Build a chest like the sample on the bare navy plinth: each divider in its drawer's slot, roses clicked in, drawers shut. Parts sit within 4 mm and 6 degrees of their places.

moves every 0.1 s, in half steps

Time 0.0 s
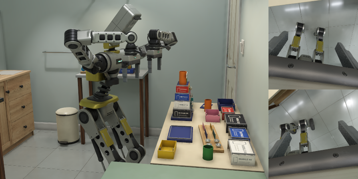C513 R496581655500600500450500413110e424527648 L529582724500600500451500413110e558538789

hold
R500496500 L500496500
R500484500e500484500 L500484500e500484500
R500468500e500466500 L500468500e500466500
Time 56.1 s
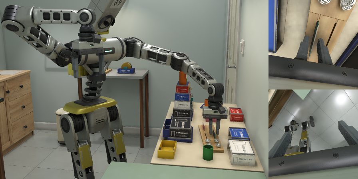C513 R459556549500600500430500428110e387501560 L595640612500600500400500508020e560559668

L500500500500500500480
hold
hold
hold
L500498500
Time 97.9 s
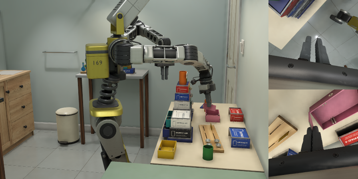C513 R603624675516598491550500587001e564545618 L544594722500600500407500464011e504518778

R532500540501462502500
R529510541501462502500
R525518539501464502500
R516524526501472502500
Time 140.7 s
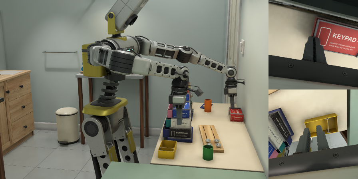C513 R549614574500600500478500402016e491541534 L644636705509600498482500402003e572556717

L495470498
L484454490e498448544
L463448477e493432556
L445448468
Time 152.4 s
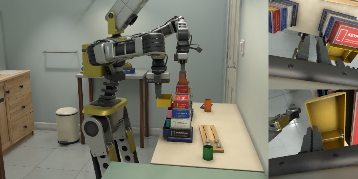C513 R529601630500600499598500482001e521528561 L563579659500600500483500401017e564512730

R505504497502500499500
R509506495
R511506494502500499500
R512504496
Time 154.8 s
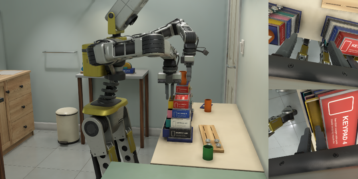C513 R543600627500600501598500483011e521529560 L572583663499600500481500402071e565516734

R491456487 L577536557499504498530e490530541
R481460472 L572536568501506497500e485526544
R474474446 L562534576502506499500e481524546
R473490422 L554534582500506500500
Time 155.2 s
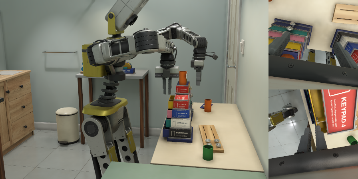C513 R539592618501600501598500483011e514525553 L589592680500600500477500403101e562523743

R481508408e430506431 L549532585500506500500
R493518404e428516436 L545532589502506499500
R506526404e434522447 L539532592502508499500
R515534404e439522457 L535532592500508500500
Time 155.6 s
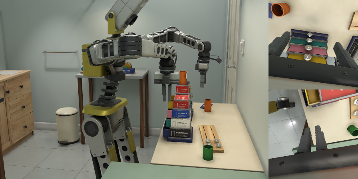C513 R537595600500600501598500483011e499528540 L597598697500600500472500404101e556529754

R527540409 L531532594500506500500
R533544417 L530532595502506499500
R538550426 L528532596502506499500
R536554436 L525534595500506500500
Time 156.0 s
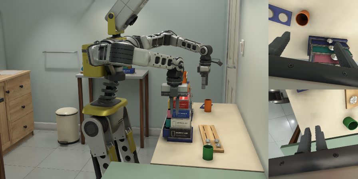C513 R545607580500600501598500483011e491534535 L605607720499600500467500406101e549535761

R530550453 L523536596500506500500
R523538470 L521538595502506499500
R511520487 L520542594502506499500
L519546592502506499500
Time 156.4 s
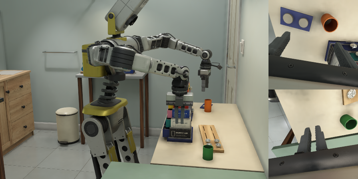C513 R549614574500600501598500483011e492538535 L609616741499600500463500407101e545539765

R500500500 L515552585500506500500
L511556573500504500500
L508554550502504499500
L505546527
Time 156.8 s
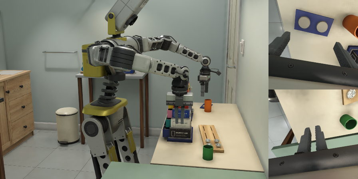C513 R549614574500600501598500483011e492538535 L612627755499600501460500409101e547542764

L502526508
L501508502
hold
hold
L504518495
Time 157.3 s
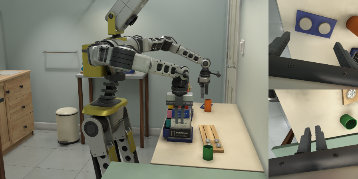C513 R549613574500600501598500483011e492538535 L612629755500600501460501409101e548543763

L511536494
L516552492
L516558492497500499500
L511552494
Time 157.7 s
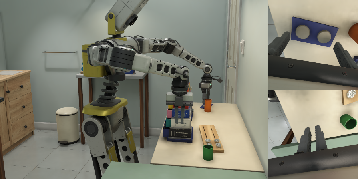C513 R549613574500600501598500483011e492538535 L615640754499600500459500409101e553547758

L504538498
L500520500
hold
hold
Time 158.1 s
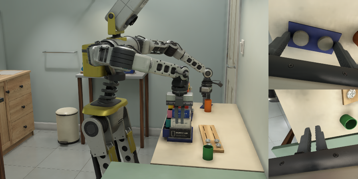C513 R549613574500600501598500483011e492538535 L615645754500600500459500409101e555550756

hold
L500500500500500500483
hold
hold
hold
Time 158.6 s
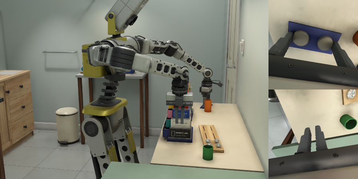C513 R549613574500600501598500483011e492538535 L615645754500600500459500409090e555550756

L500488500500500500494
L500468500
L498442496
L495420491e480460526
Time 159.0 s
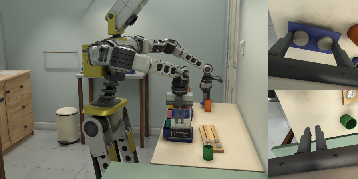C513 R549613574500600501598500483011e492538535 L615638753500600500459500409090e553547759

L494408485
L490404476
L486404469501498502500
L484404461501496502500
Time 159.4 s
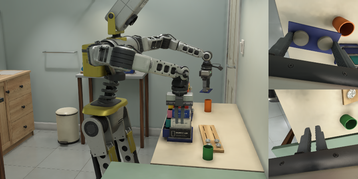C513 R549613574500600501598500483011e492538535 L613617748500600500460500408090e546540765

L480410454500494500500
L478414446500494500500
L477420440500494500500
L476426433498494501500
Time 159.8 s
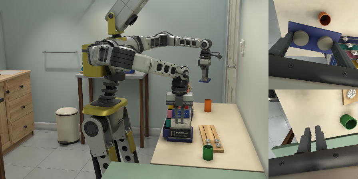C513 R549613574500600501598500483011e492538535 L607596735501600500465501406090e543537767

L474432425499492503500e511476490
L472438420501492502500
L470446416500492500500
L470454412498492501500
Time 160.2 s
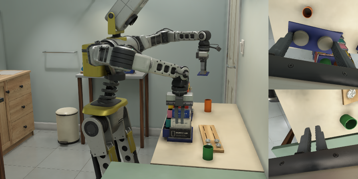C513 R549613574500600501598500483011e492538535 L601583718500600500471501404090e545533765

L469460410498494501500
L467468407500494500500
L466476405500492500500e532468463
L465482403498492501500e535466455
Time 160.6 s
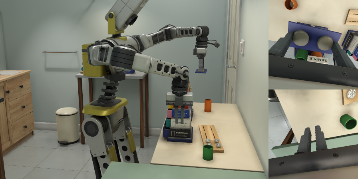C513 R549613574500600501598500483011e492538535 L594577697500600501476501403090e552527757

L465488403498492501500e534470453
L462494402498494501500
L461500403498494501500
L459506404500494500500
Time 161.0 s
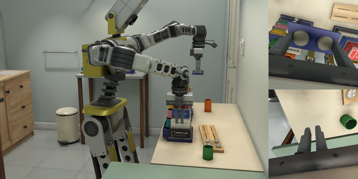C513 R549613574500600501598500483011e492538535 L585576676500600500481500402090e560521745

L458512407500496500500e532478431
L456516408498498501500e528480429
L452520412
L446526415
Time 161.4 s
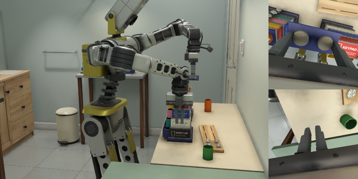C513 R549613574500600501598500483011e492538535 L576579658500600501482501402090e567517729

L443530421
L441532427
L444530441e509496436
L454522459
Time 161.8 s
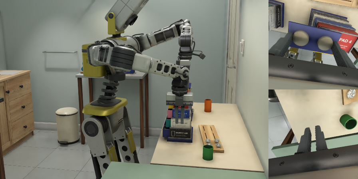C513 R549613574500600501598500483011e492538535 L563586642500600501482501402090e570517713

L469514476
hold
hold
hold
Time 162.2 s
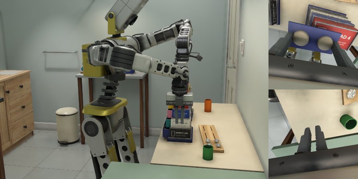C513 R549613574500600501598500483011e492538535 L560588640500600500482500402090e571517709

hold
L496506475502500499500
L491512448504500500500
L487514437506500499500
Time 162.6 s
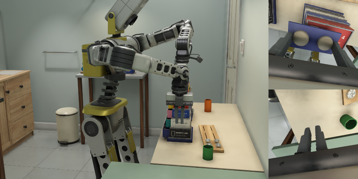C513 R549613574500600501598500483011e492538535 L559589632500600503482502402090e571518702

L487514441505498497500
L491518462
L498520483500500500500
R500500500 L500520496
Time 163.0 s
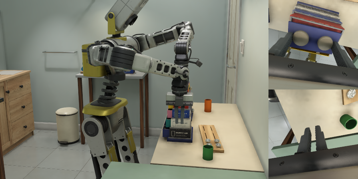C513 R549613574500600501598500483011e492538535 L557593625501600505483505402090e570520692

L501516497
L501508497
L503502496
L503502496
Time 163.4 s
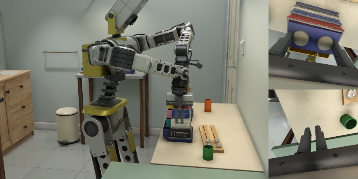C513 R549613574500600501598500483011e492538535 L557595625501600504483504402090e570521691

L502502499496500500500
L502502499494500501500
L500502500492500502500
L500504500
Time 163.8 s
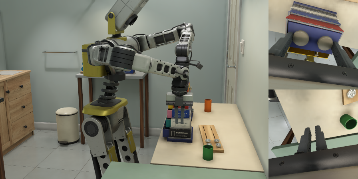C513 R549613574500600501598500483011e492538535 L558596625500600500483500401090e571522693

L501504502e499496503
L499504503
L498502501
hold
L500502500
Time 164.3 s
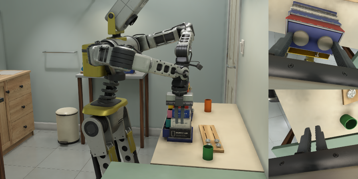C513 R549613574500600501598500483011e492538535 L557596625500600500483500401090e571522693

hold
hold
L500486500
L500472504501500502500
L502472517502498504500
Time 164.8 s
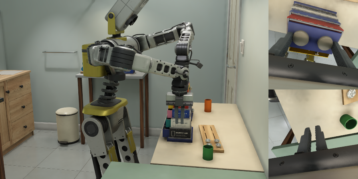C513 R549614574500600501598500483011e492538535 L558594625499600500483500401090e571521694

L504478529504498507500
L506482546507498512500
L507484557507496514500
L509486552507496512500
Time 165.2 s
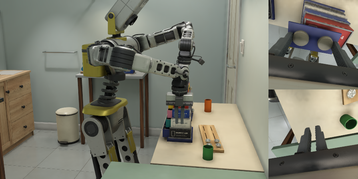C513 R549614574500600501598500483011e492538535 L559589635492600504485503401090e572520703

L506486537505498509500
L501492520503500505500
L501498506
hold
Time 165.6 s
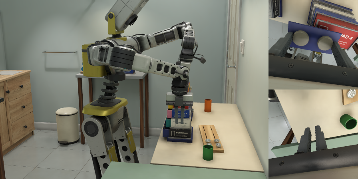C513 R549613574500600501598500483011e492538535 L560588640487599506486504401090e572521707

hold
L497506472495500494500e498492479
L494512445490502489500
L490514433488504486500
